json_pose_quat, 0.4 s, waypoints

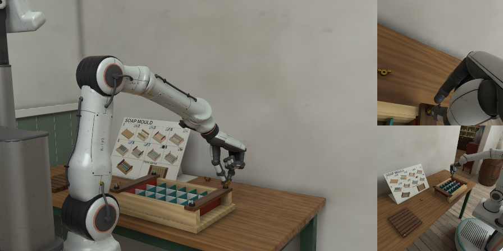R 640 -89 125, 3 -2 -100, 92 -39 3, 0, tips 18 56 175, 23 82 178, 9 61 102, -14 57 91, -30 56 82. Base. Camera -652 -774 558, 83 54 -16, 54 -84 -2
{"arm": {"position": [0.640, -0.089, 0.125], "rotation": [0.015, 0.834, 0.551, 0.008], "gripper": 0.000, "thumb": [0.018, 0.056, 0.175], "index": [0.023, 0.082, 0.178], "middle": [0.009, 0.061, 0.102], "ring": [-0.014, 0.057, 0.091], "little": [-0.030, 0.056, 0.082]}, "base": [0.000, 0.000, 0.000]}

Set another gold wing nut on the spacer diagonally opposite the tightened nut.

{"arm": {"position": [0.674, -0.062, 0.147], "rotation": [0.019, 0.790, 0.612, 0.016], "gripper": 0.005, "thumb": [0.022, 0.047, 0.177], "index": [0.022, 0.084, 0.178], "middle": [0.008, 0.061, 0.105], "ring": [-0.014, 0.057, 0.094], "little": [-0.030, 0.055, 0.084]}}
